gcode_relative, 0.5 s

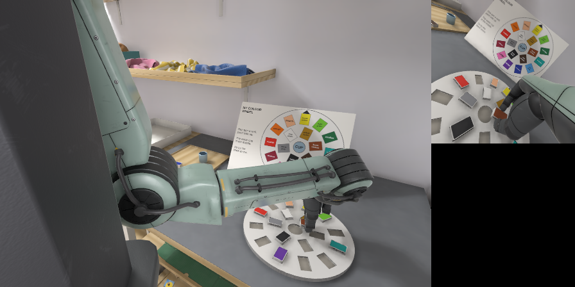R 230 -464 47, 1 1 -100, 89 -45 0, 9, tips 20 36 149, 21 75 150, 8 53 76, -13 51 67. Base. Camera -204 -163 484, 91 -10 -40, -11 -99 0

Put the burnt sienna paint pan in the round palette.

G91 G1 X-13.8 Y-16.6 Z-5.5 A-0.3 B0.0 C-2.8 S0.0
